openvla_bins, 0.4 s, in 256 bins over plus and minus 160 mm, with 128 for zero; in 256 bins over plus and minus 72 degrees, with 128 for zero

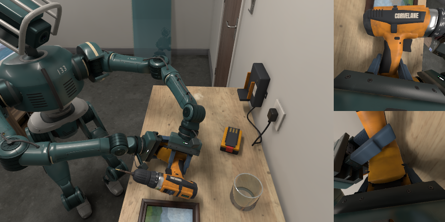R 14 144 819, 85 15 51, -42 78 46, 72. L 36 205 754, -27 95 18, -96 -27 0, 43. Camera 695, -3 -76 -65

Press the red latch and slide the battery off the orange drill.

126 127 128 128 128 128 144 134 130 130 126 131 129 76
